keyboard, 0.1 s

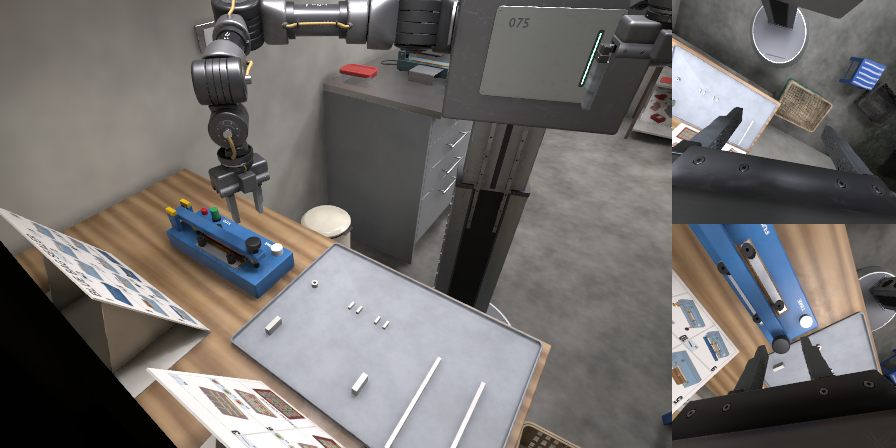R -208 513 671, 0 100 -1, 79 1 61, 46. L 458 249 585, 0 100 0, 96 0 -30, 110. Camera 714, -2 64 77, 100 2 0

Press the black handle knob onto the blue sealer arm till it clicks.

R> a5 r7 w15 e7
